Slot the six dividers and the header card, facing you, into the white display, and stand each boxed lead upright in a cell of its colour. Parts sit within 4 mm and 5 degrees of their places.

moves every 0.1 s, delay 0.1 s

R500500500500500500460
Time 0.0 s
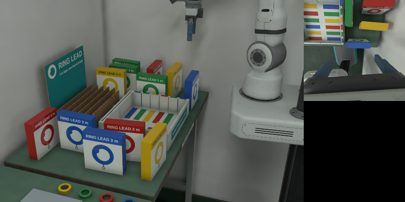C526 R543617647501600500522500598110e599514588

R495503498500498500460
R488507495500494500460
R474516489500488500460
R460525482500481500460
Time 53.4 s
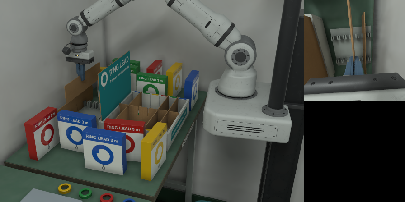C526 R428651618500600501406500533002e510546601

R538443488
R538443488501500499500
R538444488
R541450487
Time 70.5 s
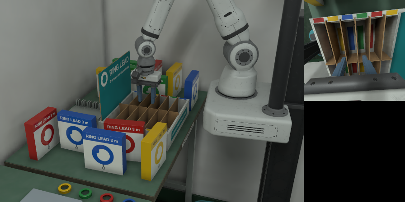C526 R496665582505599511406501534053e537525580

R505486437515502496500
R506490437514502495500
R506494436514502495500
R505497435514502495500
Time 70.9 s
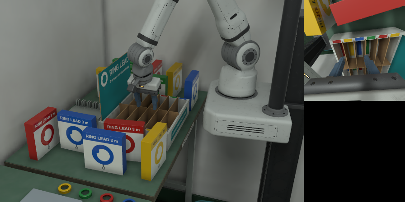C526 R496660557512594531406500535054e536529562

R505499435514502495500
R506499435514502494500
R506499436514501494500
R506499437514501495500
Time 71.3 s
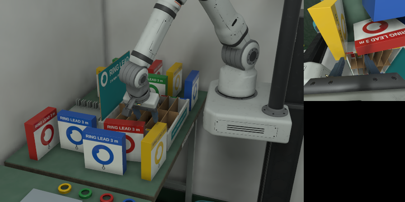C526 R497659534519586547407500537054e533537547

R505499442513501495500
R504499455510501496500
R503499471506501497500
R501499487
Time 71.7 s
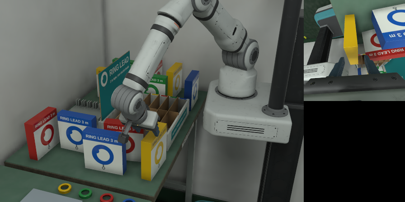C526 R497659512525575561408500538054e529553527

hold
hold
hold
hold
R500507500
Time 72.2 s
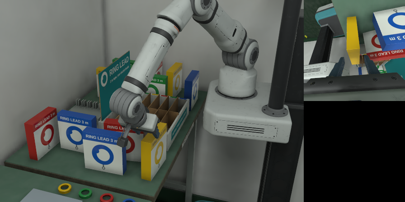C526 R497658511526575561408500539054e529554527

R500514499
R500521499
R500523499
R501520500
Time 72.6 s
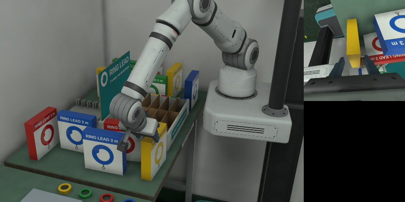C526 R497663510526575561408500539054e528556525

R500514500
R500507500
hold
hold
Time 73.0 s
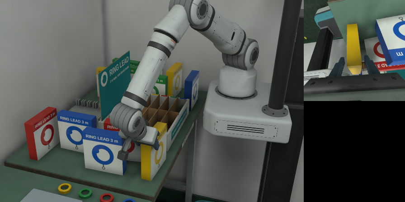C526 R497670510526575561408500539054e526560523

R500500500500500500476
R500500500
hold
hold
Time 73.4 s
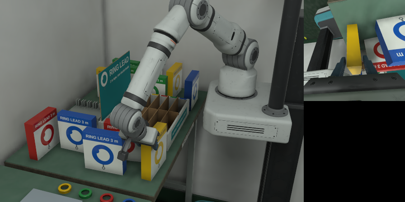C526 R497670510526575561408500539043e526560523

hold
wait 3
R500491500
R501480501
R503462504
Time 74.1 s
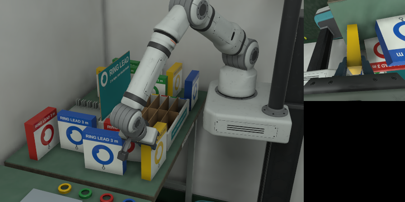C526 R497668510525575561408500539035e527558524

R507450510501500500500
R513447520
R519455532501499501500
R523470546
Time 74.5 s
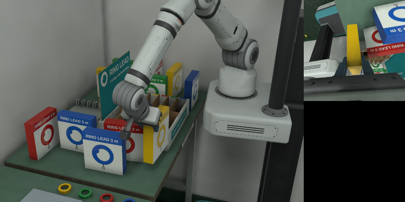C526 R501650516525575561408500539035e535543534

R521484555501499501500
R511494562502499501500
R496498563
R476499558501499501500
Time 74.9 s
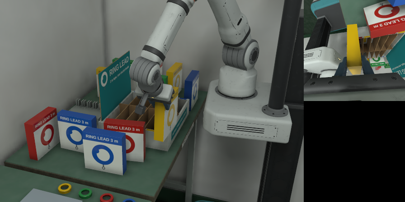C526 R509644534523576561407498537035e541533544

R458500550501499501500
R445500539501498501500
R440501533501498501500
R437502529501498502500
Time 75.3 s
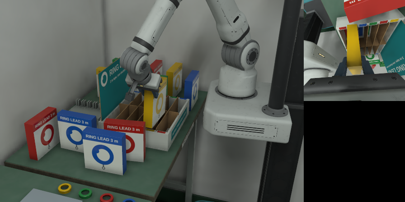C526 R496644556521575562407497536035e536532554

R437503529
R440505531501499502500
R446506532501498502500
R461505529
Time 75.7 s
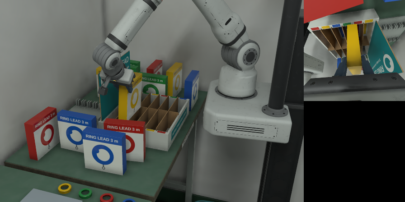C526 R470645570519576563406494534035e521539561

R476503521
R489502511
hold
hold
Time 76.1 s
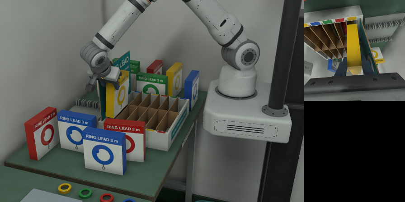C526 R462646578517576563406494533035e518541563

R500499500501500500500
hold
R500502500
R500506501
R499513501
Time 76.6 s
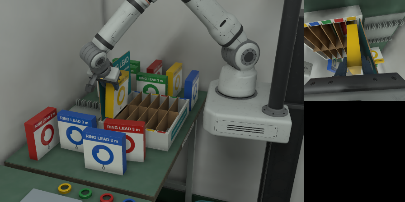C526 R462647578517575564406493533035e517542563

R499521501
R499529501
R499534501
R499533501500500499500
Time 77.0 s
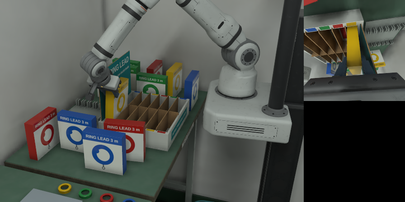C526 R461658579517575564406493533035e512547562

R498529501500500498500
R498521501500500498500
R499513500
R500506500500500500510
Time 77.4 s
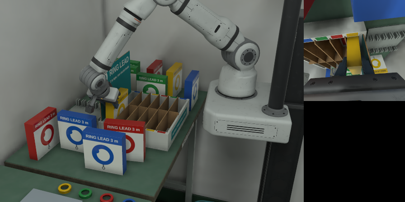C526 R461668579519575563406496533035e507554561

R501501500500500500504
hold
R500500500
hold
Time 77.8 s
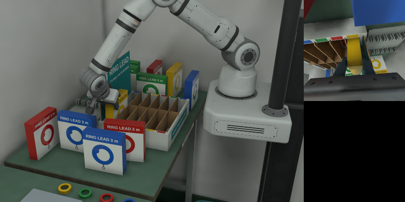C526 R461668579519575563406496533039e507554561

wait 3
R500496496
R499490492
R497481485
R495476481
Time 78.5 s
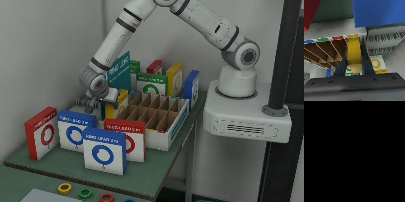C526 R460665576519575563406496533039e508553560

R496476485
R499478494
R500469500
R500456501
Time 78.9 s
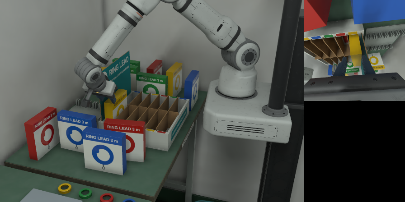C526 R459654572519575563406496533039e512548559

R500446500
R500442500
R500440500
R498443499500500500515
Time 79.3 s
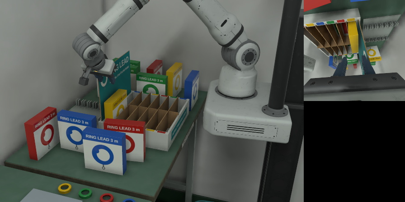C526 R459632572519575563406496533039e521539563

R490458496497500501500
R479479493493500501500
R465507489489501502500
R456528485485501503500
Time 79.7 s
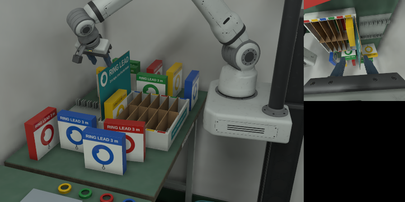C526 R453621571518580558406496533053e523536564

R451538482483500504500
R450540482483500505500
R450540482483500505500
R449540481482501505500
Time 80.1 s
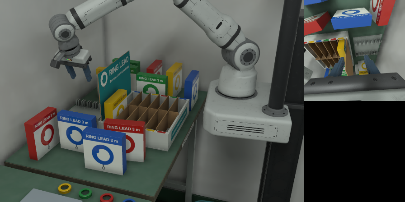C526 R431637564512592536406498535054e508551565

R449540481482501505500
R449539481482500505500
R451538482483500505500
R454535483484500505500
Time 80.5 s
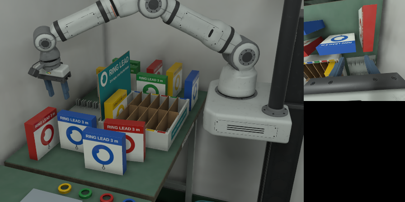C526 R411652557505599514407500536054e495570568

R465528487487501504500
R477518491491501503500
R489508495
R496503498
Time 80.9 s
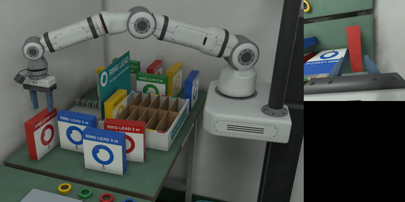C526 R400660554501600501407501537054e489584569

hold
hold
hold
R500504500
R500510500
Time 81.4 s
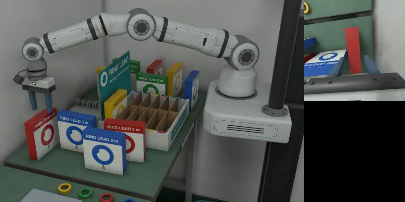C526 R400661554501600501407501537054e489584569

R500516500500499500500
R500519500
R500516500
R500511500
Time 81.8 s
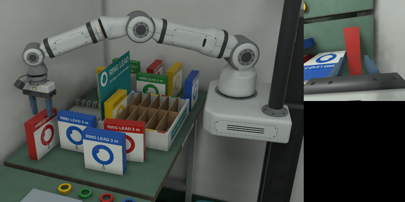C526 R399666554501600501407501536054e488586569

hold
hold
hold
R500500500500500500477
hold
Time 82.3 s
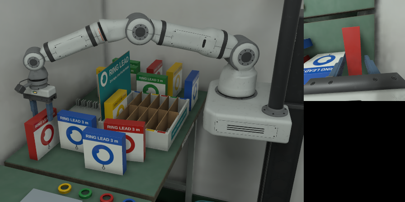C526 R399669554501600501407501536054e487588569

hold
hold
hold
hold
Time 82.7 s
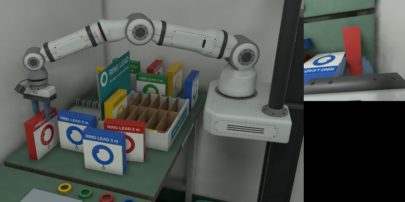C526 R399669554501600501407501536035e487588569

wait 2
R501491500
R501480500
R500460500
R500445500
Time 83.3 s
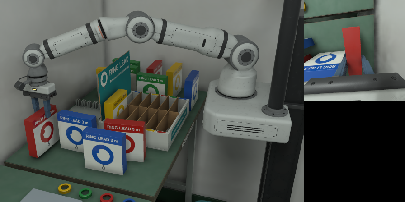C526 R400662554501600501407501536035e488585569

R501435500
R502433501
R506436502
R511443504
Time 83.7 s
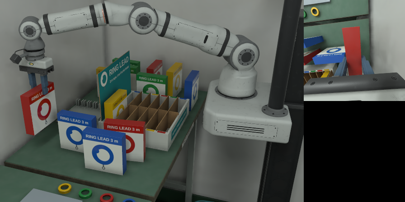C526 R400639554501600501407500536035e490578570

R523459506
R534475507500500501500
R547488505
R558494501
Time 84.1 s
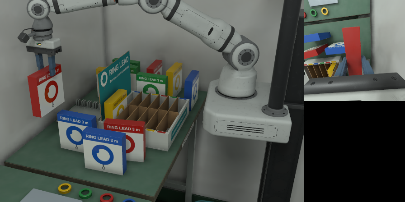C526 R410625556500600501407500536035e499561571

R566498497500499500500
R569499494
R569499495501499500500
R568500498
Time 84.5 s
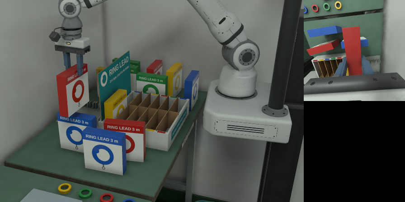C526 R439624553498600501406498535035e525534572

R566500506
R564499516500499500500
R557501530
R546505543
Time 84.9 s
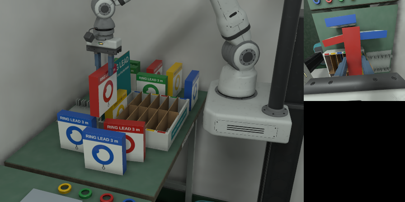C526 R465625557497600502406497534035e545522576

R532514551
R519526553501500500500
R510536551
R505540547501499500500
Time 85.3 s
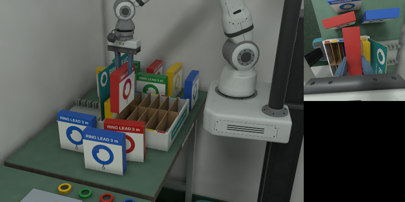C526 R475632575497600502406497534035e551519582

R502536539
R501526528
R500515516
R500506506500500501500
